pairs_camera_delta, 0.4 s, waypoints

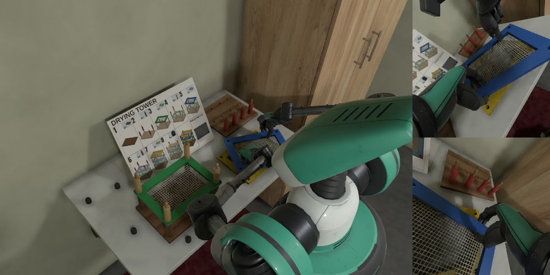R 268 -19 1541, -1 74 68, -29 -65 70, 25, tips 15 28 124, 23 69 125, 7 69 125, -10 41 57, -22 41 52. L 189 114 1408, -3 66 75, 27 73 -63, 25, tips 15 -27 124, 23 -67 125, 6 -68 125, -10 -42 57, -21 -41 52. Base. Camera 1139, 2 -70 -71

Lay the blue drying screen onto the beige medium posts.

R: position x=-4 y=-12 z=-16 rotation rx=-0.1 ry=+0.0 rz=+0.0 grip=-15 thumb thumb_x=+1 thumb_y=+15 thumb_z=-4 index index_x=-1 index_y=-7 index_z=-2 middle middle_x=-1 middle_y=-7 middle_z=-3 ring ring_x=+0 ring_y=+1 ring_z=-1 little little_x=+0 little_y=+1 little_z=-1 | L: position x=-3 y=-12 z=-16 rotation rx=+0.0 ry=-0.4 rz=-0.4 grip=-15 thumb thumb_x=+2 thumb_y=-17 thumb_z=-4 index index_x=-1 index_y=+9 index_z=-2 middle middle_x=+0 middle_y=+7 middle_z=-2 ring ring_x=+0 ring_y=+0 ring_z=+0 little little_x=+0 little_y=+0 little_z=+0 | base forward=+0 left=+0 turn_left=+0.0
